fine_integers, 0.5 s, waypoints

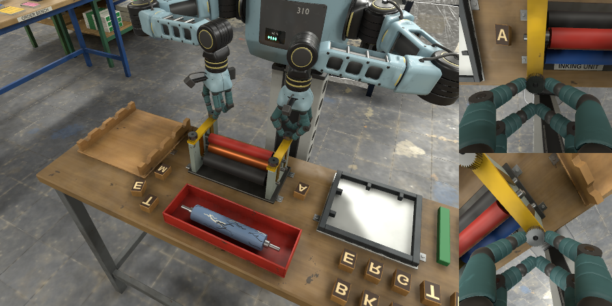R 385 -103 962, 0 0 -100, -58 -81 0, 19, tips 18 -18 131, 19 18 131, -19 6 127, -19 -5 127. L 377 115 961, 0 0 -100, 3 -100 0, 19, tips 19 18 131, 19 -18 131, -19 -5 127, -19 6 127. Base. Camera 1025 273 1469, -65 -35 -67, -46 89 -1
38487,-10343,96197,29885,-9630,-46,1927,1806,-1750,13059,1857,1797,13090,-1857,588,12700,-1857,-540,12688,37700,11454,96135,31374,515,-1,1936,1899,1754,13063,1857,-1801,13077,-1857,-482,12680,-1857,633,12674,0,0,0

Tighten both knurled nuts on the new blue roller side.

40562,-9642,96235,18656,-25317,3,468,1834,-92,12402,1857,-648,12002,-1857,-507,12153,-1857,540,12145,38928,13306,96171,25760,-17916,-83,481,1877,116,12403,1857,600,11983,-1857,651,12035,-1857,-527,12062,-3,-6,0
